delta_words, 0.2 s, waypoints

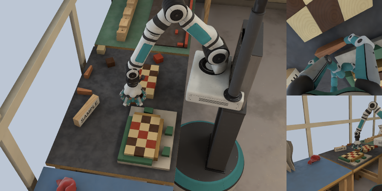R -67 1431 1196, 0 100 0, 0 0 -100, 39, tips 0 28 100, 51 -15 148, 16 22 109, -16 22 109, -51 -15 148. Base. Camera 1467, -1 76 66, 100 1 0

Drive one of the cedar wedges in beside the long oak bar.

R right 1 up 28 near 1 tipaway 0 close 1t500500500i492501499m500500500r500500500l510501499 B500500500
